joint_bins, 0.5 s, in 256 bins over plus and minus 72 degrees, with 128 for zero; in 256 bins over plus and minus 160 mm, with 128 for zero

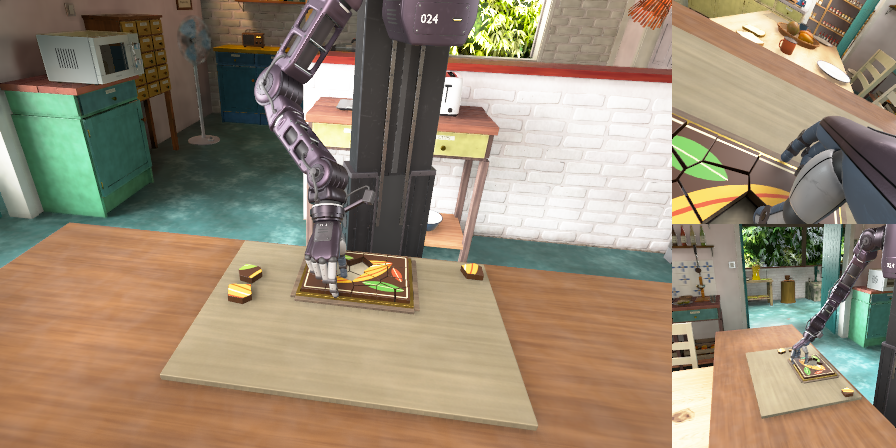R joints -7 37 -26 90 0 -37 74, 401 -257 35, 12 23 -97, 89 -45 0, 33, tips 12 8 104, 13 70 105, 6 37 62, -8 33 55, -18 33 48. Torso joints 926. Base. Camera 1005 -397 497, -86 18 -48, 19 98 4

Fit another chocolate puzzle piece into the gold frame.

121 140 133 141 134 119 128 94 128 129 128 127 127 128 127 128 129 128 128 128 129 127 129 128 128 128 128
